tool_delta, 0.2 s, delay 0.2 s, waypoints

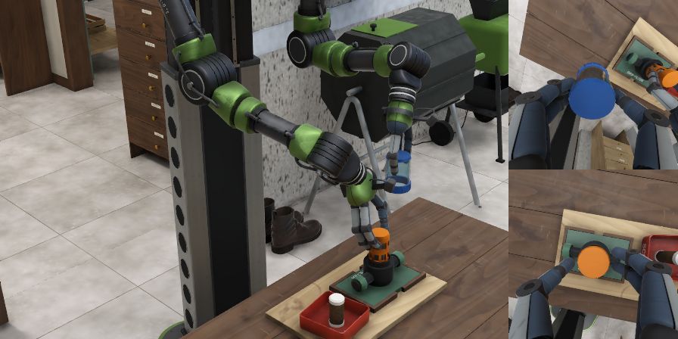R 237 905 1485, 32 93 -19, -51 0 -86, 54, tips 0 -36 146, 12 35 147, -12 35 147. L 304 813 1654, 0 100 0, -38 0 -93, 48, tips 0 33 145, 12 -33 146, -12 -32 146. Base. Camera 1844, -2 44 90, 100 4 0

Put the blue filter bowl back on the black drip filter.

R504500491500500500504t500498500i500502500m500502500 L500501500500500500485t500468488i500529490m500528491 B499500500
